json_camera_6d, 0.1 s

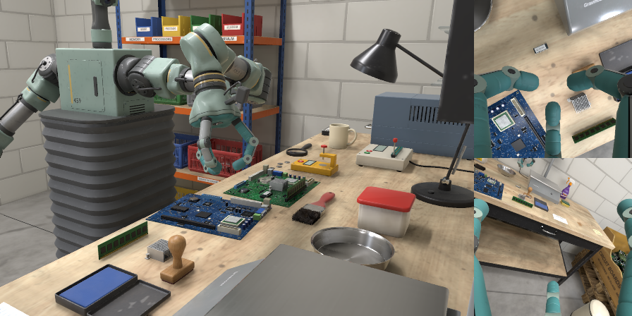R -754 -176 1068, 74 25 -62, -67 19 -72, 142, tips 0 -82 147, 71 41 147, -71 41 147. L -24 25 724, 16 98 -15, -40 -7 -91, 34, tips 0 25 133, 22 -13 133, -21 -12 133. Camera 383, 1 -97 -25
{"right": {"position": [-0.754, -0.176, 1.068], "rotation": [0.060, -0.950, -0.306, -0.668, 0.190, -0.720], "gripper": 0.142, "thumb": [0.000, -0.082, 0.147], "index": [0.071, 0.041, 0.147], "middle": [-0.071, 0.041, 0.147]}, "left": {"position": [-0.024, 0.025, 0.724], "rotation": [0.903, -0.208, -0.376, -0.398, -0.073, -0.915], "gripper": 0.034, "thumb": [0.000, 0.025, 0.133], "index": [0.022, -0.013, 0.133], "middle": [-0.021, -0.012, 0.133]}}

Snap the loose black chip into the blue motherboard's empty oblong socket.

{"right": {"position": [-0.755, -0.176, 1.068], "rotation": [0.060, -0.950, -0.306, -0.668, 0.190, -0.720], "gripper": 0.142, "thumb": [0.000, -0.082, 0.147], "index": [0.071, 0.041, 0.147], "middle": [-0.071, 0.041, 0.147]}, "left": {"position": [-0.006, 0.056, 0.721], "rotation": [0.967, -0.180, -0.181, -0.198, -0.086, -0.976], "gripper": 0.034, "thumb": [0.000, 0.025, 0.133], "index": [0.022, -0.013, 0.133], "middle": [-0.022, -0.013, 0.133]}}
